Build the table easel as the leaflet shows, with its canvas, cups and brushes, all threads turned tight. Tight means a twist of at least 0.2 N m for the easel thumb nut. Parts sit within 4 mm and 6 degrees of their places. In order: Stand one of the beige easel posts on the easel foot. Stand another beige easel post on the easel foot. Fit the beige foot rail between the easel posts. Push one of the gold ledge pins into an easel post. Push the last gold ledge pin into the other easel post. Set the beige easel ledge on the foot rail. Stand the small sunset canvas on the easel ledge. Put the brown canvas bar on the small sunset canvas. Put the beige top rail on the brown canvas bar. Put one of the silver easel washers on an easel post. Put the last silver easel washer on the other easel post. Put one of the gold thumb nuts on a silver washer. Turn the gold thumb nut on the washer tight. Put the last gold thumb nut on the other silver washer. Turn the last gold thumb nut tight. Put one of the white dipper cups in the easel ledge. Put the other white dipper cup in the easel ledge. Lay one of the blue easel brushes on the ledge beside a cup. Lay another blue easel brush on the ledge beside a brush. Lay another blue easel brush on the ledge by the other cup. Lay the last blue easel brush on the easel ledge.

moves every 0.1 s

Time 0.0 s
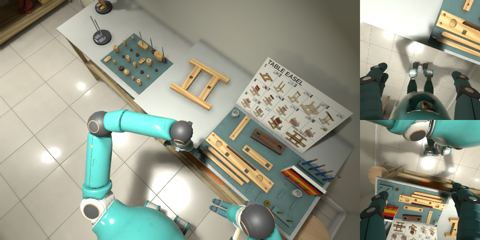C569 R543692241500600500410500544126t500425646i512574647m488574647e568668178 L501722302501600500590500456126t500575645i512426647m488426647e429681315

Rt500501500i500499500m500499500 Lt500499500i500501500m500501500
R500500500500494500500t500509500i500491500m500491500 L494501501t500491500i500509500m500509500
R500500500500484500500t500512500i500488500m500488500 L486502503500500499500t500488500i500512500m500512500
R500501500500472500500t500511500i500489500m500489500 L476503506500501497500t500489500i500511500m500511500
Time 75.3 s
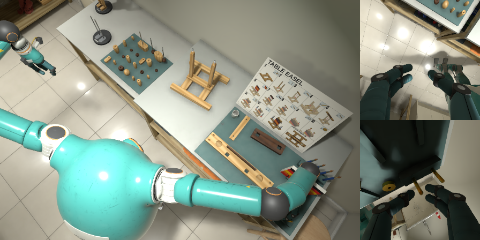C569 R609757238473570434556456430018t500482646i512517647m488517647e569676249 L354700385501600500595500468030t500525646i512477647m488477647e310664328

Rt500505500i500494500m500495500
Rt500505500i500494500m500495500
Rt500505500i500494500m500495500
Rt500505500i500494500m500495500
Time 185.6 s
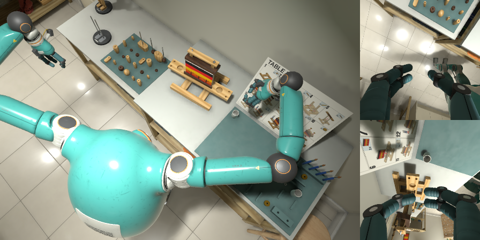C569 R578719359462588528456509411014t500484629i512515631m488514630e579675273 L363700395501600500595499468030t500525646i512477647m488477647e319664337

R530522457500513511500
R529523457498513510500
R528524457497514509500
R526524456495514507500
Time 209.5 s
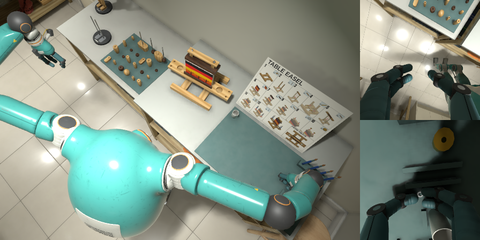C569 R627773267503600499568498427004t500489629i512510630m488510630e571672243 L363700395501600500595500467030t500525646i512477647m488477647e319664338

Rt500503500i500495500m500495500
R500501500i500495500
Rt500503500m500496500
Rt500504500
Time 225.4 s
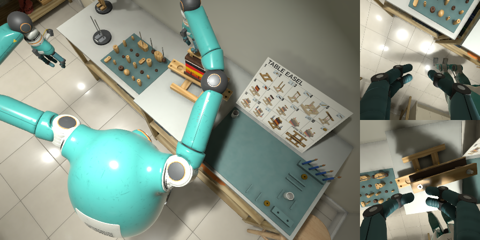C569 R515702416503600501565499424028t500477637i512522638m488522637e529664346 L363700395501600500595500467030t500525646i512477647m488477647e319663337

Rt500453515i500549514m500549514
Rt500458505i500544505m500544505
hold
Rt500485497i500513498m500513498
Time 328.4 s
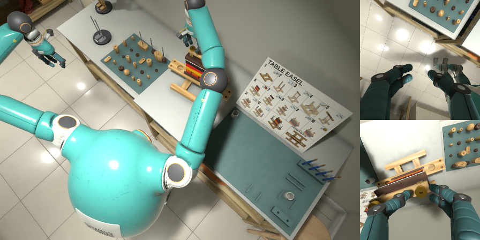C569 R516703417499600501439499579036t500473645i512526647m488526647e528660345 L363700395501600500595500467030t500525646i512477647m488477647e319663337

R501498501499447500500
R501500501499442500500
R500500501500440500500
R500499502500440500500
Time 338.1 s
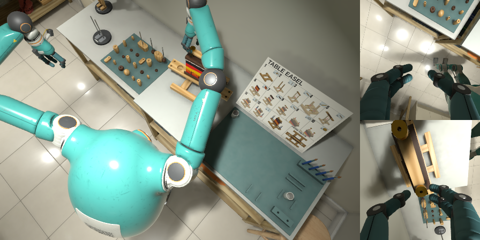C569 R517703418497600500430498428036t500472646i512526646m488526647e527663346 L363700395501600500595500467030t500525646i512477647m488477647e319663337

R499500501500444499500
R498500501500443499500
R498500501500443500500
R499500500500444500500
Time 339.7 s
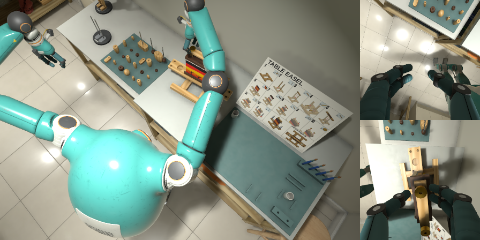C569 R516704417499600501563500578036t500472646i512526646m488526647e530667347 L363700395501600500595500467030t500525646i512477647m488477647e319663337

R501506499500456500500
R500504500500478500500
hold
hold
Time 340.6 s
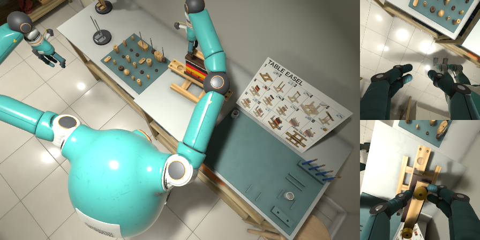C569 R516706417499600501527499596028t500477646i512523646m488522647e532668347 L363700395501600500595500467030t500525646i512477647m488477647e319663337

Rt500505500i500496500m500496500
Ri500496500
Rt500503499i500499500m500498499
Rt500506498i500496499m500494498
Rt500508497i500495498m500493498
Rt500506498i500496499m500495499
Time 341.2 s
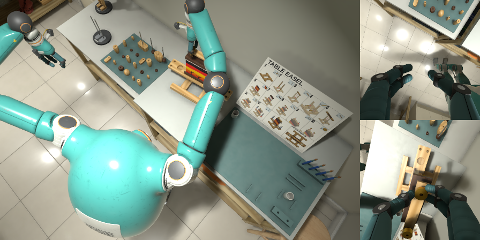C569 R516706417499600501527499596018t500482645i512518646m488517646e532668347 L363700395501600500595500467030t500525646i512477647m488477647e319663337

R500500500500513500500t500506498i500496499m500495499
R499499500500536500500e497494500
R499500501500552500500t500505498i500497499
R499500501500557500500t500504499i500498500m500496499
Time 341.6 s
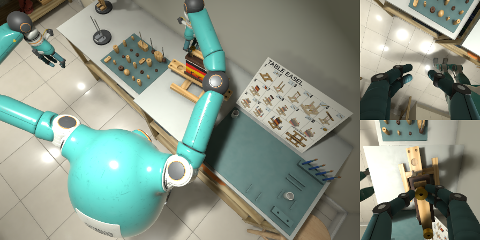C569 R516706417500600501574500567018t500482645i512518646m488517647e531667347 L363700395501600500595500468030t500525646i512477647m488477647e319663337

R500500501500558501500t500503499m500497499
R500500501500559501500i500499500
R500500501500559500500t500503499
R500500501500558500500t500502499m500498499
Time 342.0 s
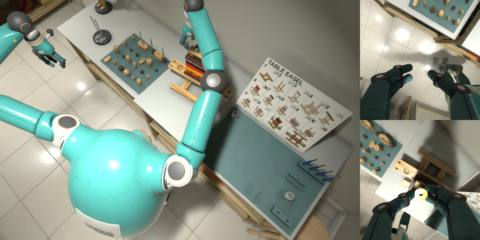C569 R516706418500600500599500487019t500482645i512518646m488517647e529666347 L363700395501600500595500467030t500525646i512477647m488477647e319663337

R501501501500558500500
R501500501500559500500
R501500501500559500500t500503499
R501500501500558500500t500504499m500497499
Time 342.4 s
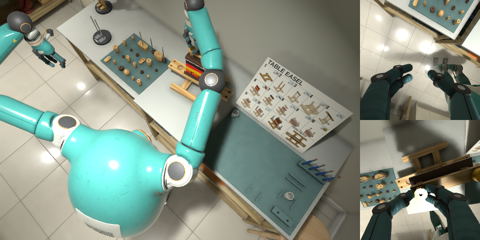C569 R516706418499600499554500416019t500482645i512518646m488517646e528666348 L363700395501600500595500467030t500525646i512477647m488477647e319663337

R501500501500558500500i500498499
R501500500500559500500
R502500499500559500500
R502500499500559500500
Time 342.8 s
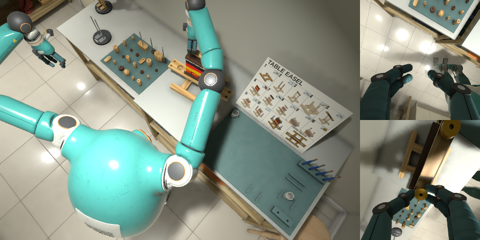C569 R516706418498600499471498404019t500482645i512518646m488517646e527665347 L363700395501600500595500467030t500525646i512477647m488477647e319663337

R502500499500559500500
R501500499501558500500e502494497 Le500500500
R501500499500558500500
R501500498500559500500
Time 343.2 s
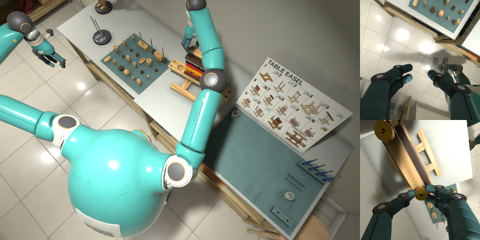C569 R517706418498600499408498461019t500482645i512518646m488518646e528664346 L363700394501600500595500467030t500525646i512477647m488477647e319663337

R501500499500559500500
R500500499500558500500t500503499i500499500
R500500499500558500500t500502499
R499500499500559500500m500495499
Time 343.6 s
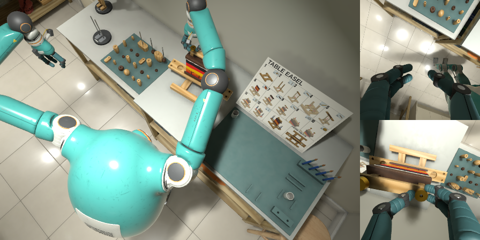C569 R517706417498600500410498544019t500482645i512517646m488519647e529662345 L363700395501600500595500468030t500525646i512477647m488477647e319663337

R499500499500546500500t500503499i500499500m500494499
R500501499500523500500t500502500i500501500m500495499
Ri500499500m500495499
R501500500
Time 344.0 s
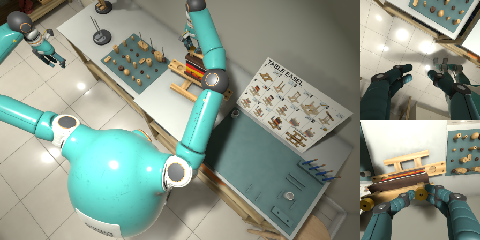C569 R516706417498600501428498570018t500482645i512518646m488518647e530661345 L363700395501600500595500468030t500525646i512477647m488477647e319663337

Rt500502499
Ri500499500m500496499
Rt500501500m500498500
Rt500500501i500500499m500501500
Rt500498500i500502500m500502500
Rt500497500i500503500m500503500
Rt500496500i500504501m500504500
Rt500492500i500508500m500507499
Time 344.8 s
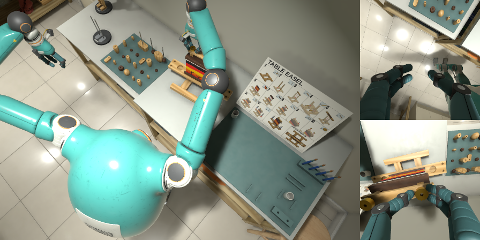C569 R517706417498600500428498570025t500479646i512521646m488522647e530661345 L363700395501600500595500467030t500525646i512477647m488477647e319663337

Rt500493500i500508500
Ri500505500m500504500
R500499500m500501500
hold
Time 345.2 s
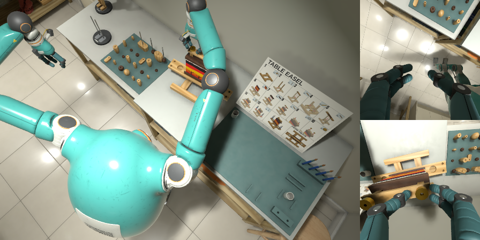C569 R517706417498600500428498570037t500473646i512527646m488527647e530661345 L363700395501600500595500467030t500525646i512477647m488477647e319663337

hold
R500498500
R500495500
R500493500
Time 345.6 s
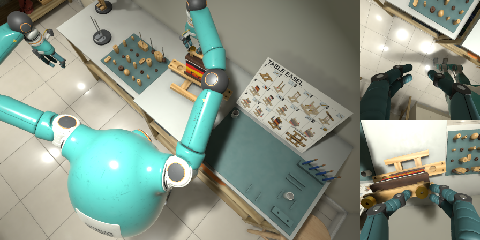C569 R517704417498600500428498570037t500473646i512527646m488527647e529661345 L363700395501600500595500467030t500525646i512477647m488477647e319663337

R500494500500489500500
R500496501500468500500
R500498501500454500500
R500499501500450499500
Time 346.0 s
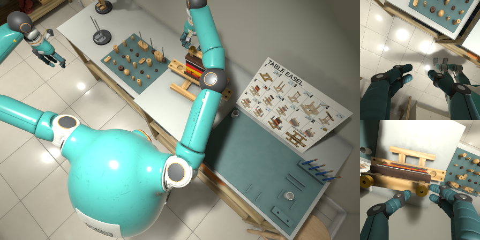C569 R517703417498600500404498527037t500473646i512527646m488527647e528661345 L363700395501600500595500467030t500525646i512477647m488477647e319663337

R500499501500449499500
R500500501500449500500
R500502501500449500500
R500504501500449500500
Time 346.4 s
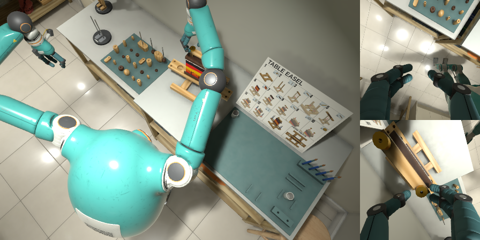C569 R517703418498600500411498454037t500473646i512527646m488527647e528663346 L363700395501600500595500467030t500525646i512477647m488477647e319663337

R499505501500449500500
R499507501500449500500
R499507500500460500500
R500504500500480500500
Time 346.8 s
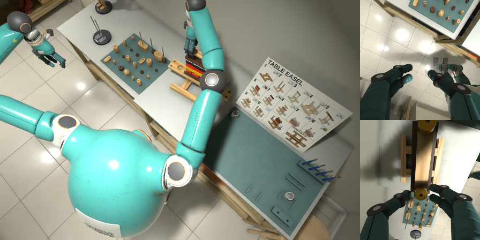C569 R516706418498600500456499410037t500473646i512527646m488527647e529665347 L363700395501600500595500467030t500525646i512477647m488477647e319663337

hold
hold
hold
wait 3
R499499501t500509500i500492500m500492500
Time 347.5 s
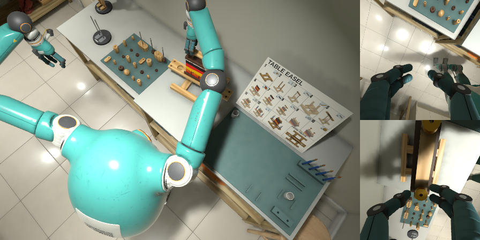C569 R516706418498600500457499410037t500473646i512527646m488527647e529665347 L363700395501600500595500467030t500525646i512477647m488477647e319663337

R499499502t500512500i500489500m500488500
R499500501500501500500i500488500m500489500
Rt500504498i500497499m500497499
Rt500511495i500493497m500492497
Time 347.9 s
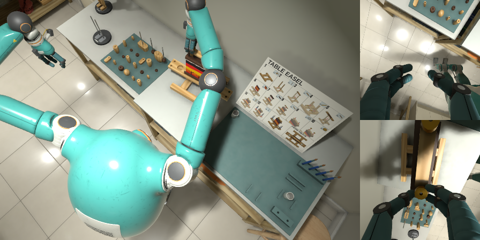C569 R516706418498600500457499410020t500481645i512519647m488519647e528665347 L363700394501600500595500467030t500525646i512477647m488477647e319663337

Rt500519491i500487495m500486494
Rt500522490i500484494m500483493
Rt500523488i500482493m500481492
hold
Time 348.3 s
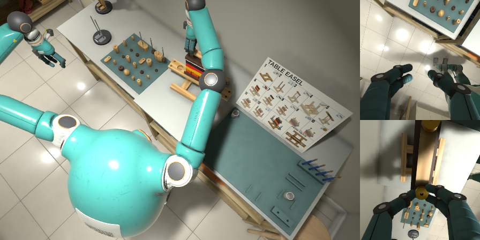C569 R516706418498600500457499410016t500484644i512518646m488517646e528665347 L363700395501600500595500467030t500525646i512477647m488477647e319663337

Rt500523488i500480492m500480492
R500499500500503500500
R500499500500519500500t500523488
R501499500500536499500
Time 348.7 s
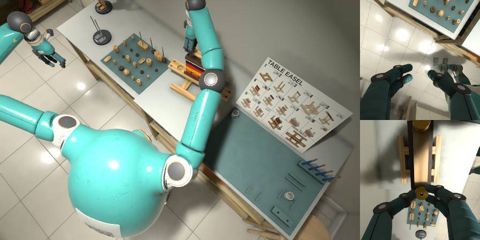C569 R516706418498600499440498420015t500485644i512517646m488517646e528665347 L363700395501600500595500467030t500525646i512477647m488477647e319663337

R501499500500545500500
R501499500500544500500
R500499500500528500500t500522489i500483493m500481492
hold
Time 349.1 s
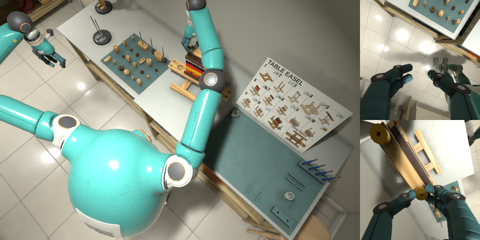C569 R517706418498600499409498458014t500485644i512516646m488517646e528664347 L363700395501600500595500467030t500525646i512477647m488477647e319663337

hold
Rt500521490i500484494m500482493
R500499500500503500500e498497499
R500499500500518500500e498495499
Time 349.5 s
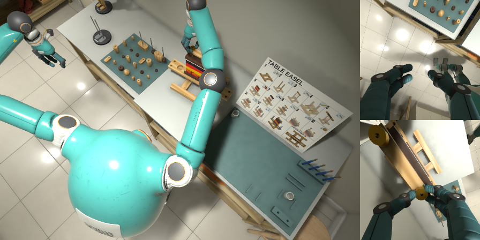C569 R517706418498600499409498460015t500485644i512516646m488517646e528664347 L363700395501600500595500467030t500525646i512477647m488477647e319663337

R500499500500531500500
R500499500500524500500
hold
Rt500520491i500486494m500482493
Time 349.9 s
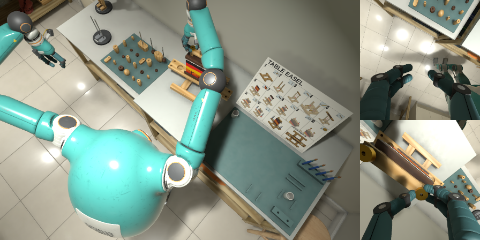C569 R517706418498600499401498488015t500484644i512515646m488517646e528663346 L363700395501600500595500467030t500525646i512477647m488477647e319663337

hold
Rt500515494i500490496m500487495
Rt500505498i500497499m500495499
Rt500499500i500501500m500501500
Rt500498500i500502500m500502500
Rt500497500i500503500m500503500
Rt500497500i500504500m500504500
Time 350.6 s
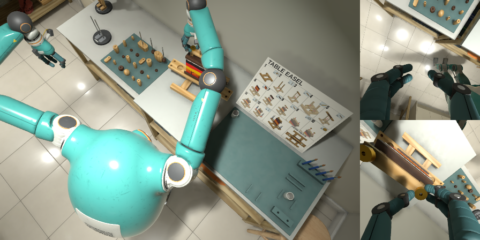C569 R517706418498600500401498488020t500481645i512517646m488519646e528663346 L363700394501600500595500468030t500525646i512477647m488477647e319663337

Rt500492500i500509500m500507500
Ri500510500
hold
Ri500503500
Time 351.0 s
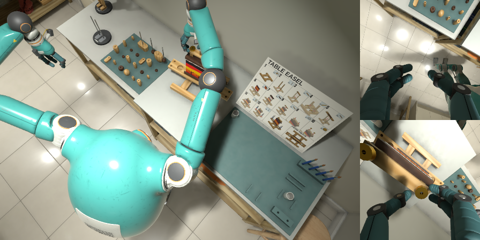C569 R517706418498600500401498489035t500474645i512527646m488526646e527663346 L363700395501600500595500468030t500525646i512477647m488477647e319663337

hold
R500498500t500499501i500499501
R500496500
R500494500
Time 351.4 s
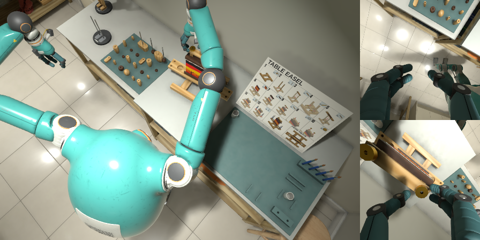C569 R517704418498600499401498489037t500472646i512527647m488526646e527663347 L363700395501600500595500467030t500525646i512477647m488477647e319663337

R500494500500498500500
R500497500500486500500
R499502500500473500500
R499506500500466500500
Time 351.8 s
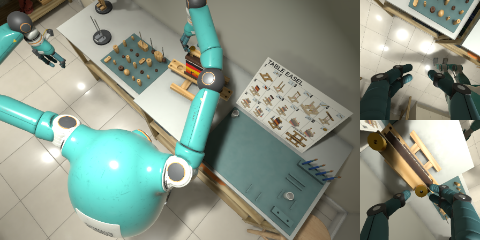C569 R517704418498600499405498469037t500472646i512527647m488526646e526663347 L363700395501600500595500467030t500525646i512477647m488477647e319663337

R500507500500467500500
R500505500500480500500
R500502500500493500500
hold
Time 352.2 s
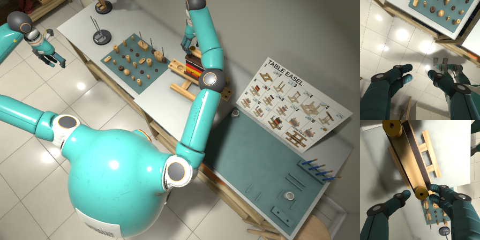C569 R516706418498600499420498441037t500472646i512527647m488526646e527664347 L363700395501600500595500467030t500525646i512477647m488477647e319663337

hold
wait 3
Rt500509500i500491500m500492500
Rt500513500i500487500m500488500
R500499500500501500500t500506499i500495499m500495500
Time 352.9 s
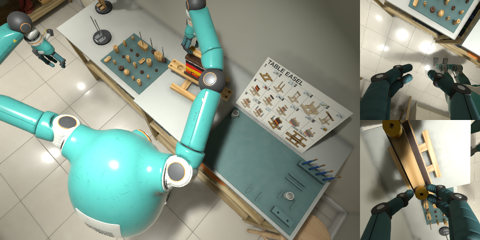C569 R517706418498600499419498441021t500481646i512519647m488519647e527664347 L363700395501600500595500467030t500525646i512477647m488477647e319663337

Rt500509497i500493498m500493498
Rt500515493i500488495m500489496
Rt500522490i500482493m500484493
Rt500524488i500480491m500481492
Ri500480492
Ri500479492m500481493
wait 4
Rt500522490i500480492m500483493
hold
hold
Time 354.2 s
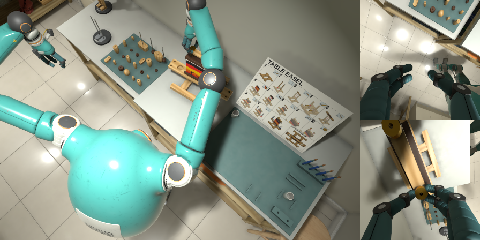C569 R517706418498600499419498441016t500483644i512517646m488516646e527664347 L363700395501600500595500467030t500525646i512477647m488477647e319663337

R501499499500517500500t500521490i500481492
R501499499500532500500
R501499500501525500500
Ri500486494
